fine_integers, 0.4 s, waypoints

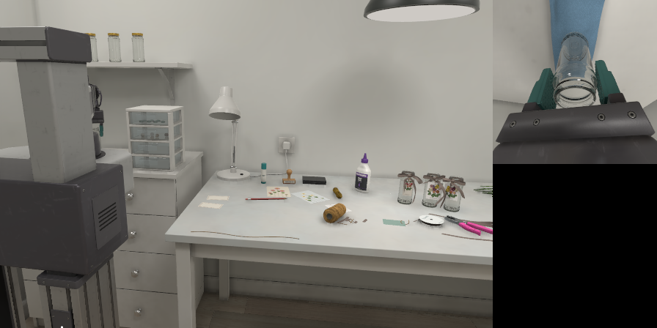R 751 392 134, 0 -1 -100, -48 88 0, 54. Base. Camera -669 -545 397, 96 16 -25, 17 -99 1
75111,39200,13409,7835,-30389,73,5422,0,0,0

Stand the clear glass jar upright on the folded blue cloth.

76213,39795,13427,7777,-30444,19,4426,9,4,1
